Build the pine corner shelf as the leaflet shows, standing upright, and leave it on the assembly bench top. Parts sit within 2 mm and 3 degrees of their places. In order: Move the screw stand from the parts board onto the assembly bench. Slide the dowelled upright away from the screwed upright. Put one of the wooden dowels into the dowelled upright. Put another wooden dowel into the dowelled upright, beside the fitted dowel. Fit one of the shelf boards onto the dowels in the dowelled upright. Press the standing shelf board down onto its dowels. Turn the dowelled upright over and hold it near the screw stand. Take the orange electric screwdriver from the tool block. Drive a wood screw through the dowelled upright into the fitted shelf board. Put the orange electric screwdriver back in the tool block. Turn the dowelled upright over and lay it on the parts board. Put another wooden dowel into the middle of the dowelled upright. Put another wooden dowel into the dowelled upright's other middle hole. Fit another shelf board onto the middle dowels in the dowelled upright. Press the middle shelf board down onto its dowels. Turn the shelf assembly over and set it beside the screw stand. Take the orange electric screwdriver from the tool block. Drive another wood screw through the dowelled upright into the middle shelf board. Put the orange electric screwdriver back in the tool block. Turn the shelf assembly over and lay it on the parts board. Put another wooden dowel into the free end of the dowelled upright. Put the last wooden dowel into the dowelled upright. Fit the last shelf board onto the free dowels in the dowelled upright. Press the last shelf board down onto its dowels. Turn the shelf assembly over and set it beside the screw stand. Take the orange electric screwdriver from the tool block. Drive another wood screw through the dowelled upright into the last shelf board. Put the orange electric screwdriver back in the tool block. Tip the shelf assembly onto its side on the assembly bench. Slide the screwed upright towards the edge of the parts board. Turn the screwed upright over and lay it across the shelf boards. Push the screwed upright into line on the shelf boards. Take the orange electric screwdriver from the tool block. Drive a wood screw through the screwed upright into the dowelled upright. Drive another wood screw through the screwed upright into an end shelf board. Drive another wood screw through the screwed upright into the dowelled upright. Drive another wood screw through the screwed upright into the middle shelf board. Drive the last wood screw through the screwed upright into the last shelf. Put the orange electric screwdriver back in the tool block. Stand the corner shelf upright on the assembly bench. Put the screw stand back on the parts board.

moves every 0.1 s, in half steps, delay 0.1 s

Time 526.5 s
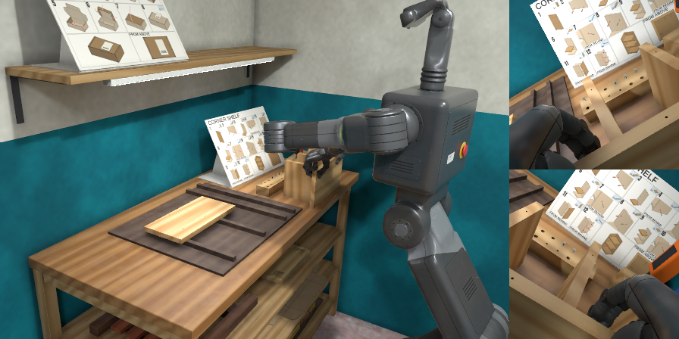C520 R587642673489599496414492551009t515536622i523561623m506561623r490543556l478542551e691586661 L562642632503598520585508448010t515465622i522440622m506441623r490457556l478459551e521587559

hold
Lt504458474i499512496m499524485
Lt504462479i499508498m499522489
Lt501474489i500498502m500509495r500501502
Lt498502503i501480506m500494502r500507523l502506511
L499498498t499532504i500461503m500472504r498485557l502502537
Lt498542501i499465500m498458502r496450563l498473555
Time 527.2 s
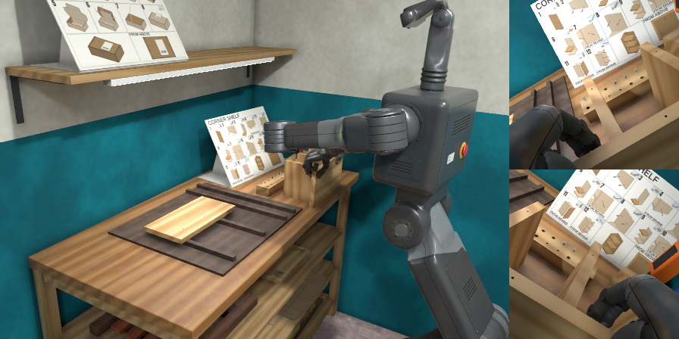C520 R587642673489599496414493551009t515536622i524561623m506561623r490543556l478542551e691586661 L562642632503598520585508448018t514466624i523428627m506437624r490464568l480463557e521587559

Lt502538499i498477497m498464501r497431541l489437541
Lt502520497i498489497r499447511l492435515
R501498497 Lt502511497i499494498m499492498l497465498
Lr501492498l501488496
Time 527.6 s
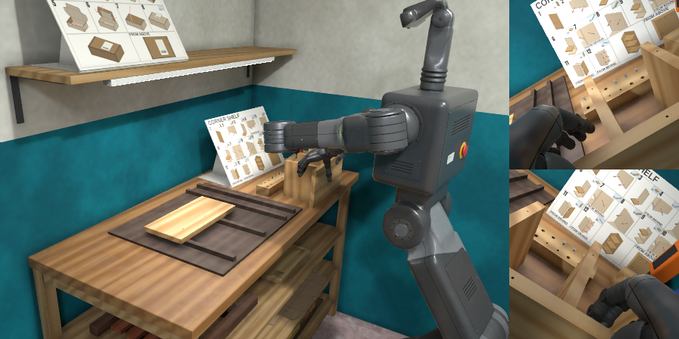C520 R587642674489599496414493551009t515536622i524561623m506561623r490543556l478542551e691586661 L562642632503598520585508448096t515508624i521396625m504397626r487397623l472403606e521587559

Lt500504499m500497499l500496498
Li500496499r500499500l500496498
Ll499497498
Ll500498499
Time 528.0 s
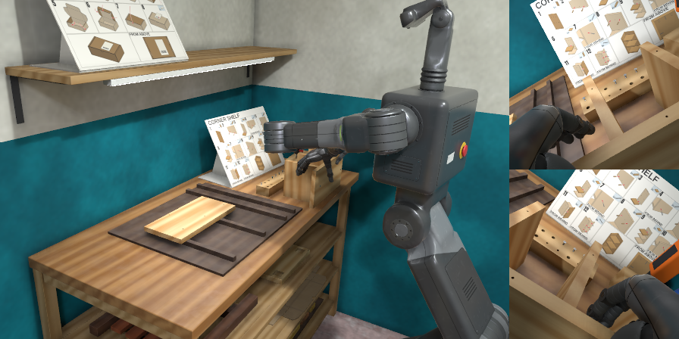C520 R587642673489599496414493551009t515536622i524561623m506561623r490543556l478542551e691586661 L562642632504598520585507448096t515513623i521397625m504394625r488393621l472397603e521587559

Rt504533482i498488495m499480489 Lt500497501i500502500m500503500r500503500l500501501
Rt501512496i499496499m500493497 Lt500492502i500508501m500509500r500508500l500506503
Rt500499500i500501500m501500500 Lt500489501i500511500m500512500r500511500l500508504
Rt500499500m500501500 L499496498t500489501m500512500r500511500l500506503
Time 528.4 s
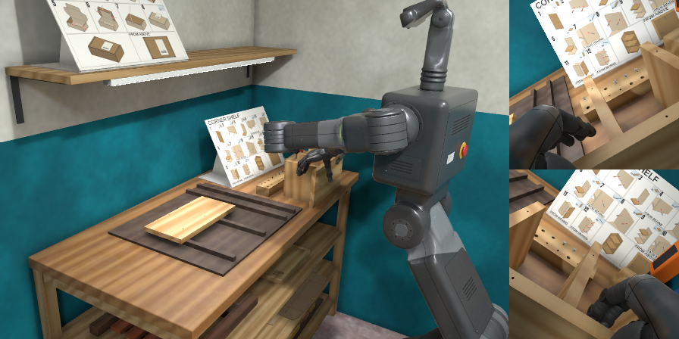C520 R587642673489599496414493551011t515535622i523561623m506561623r490543556l478542551e691586661 L562642632504598520585507448091t515508624i521404627m504399625r488399622l472400604e521587559

R501500497t500499500i500502500m500501500 Lt500489500i500503498m500512500r500511500l501505502
Rt500498500i500502500m499502500 Lt500489500i500506499m500512500r500512500l501508503
Rt500493500i500506500m500506500r500499501l500499501 Lt500489500i500511500m500512500r500512500l501512503
Rt500487501i500511501m500512501r500499502 Lt500490500i500512500m500512500r500512500l500515502
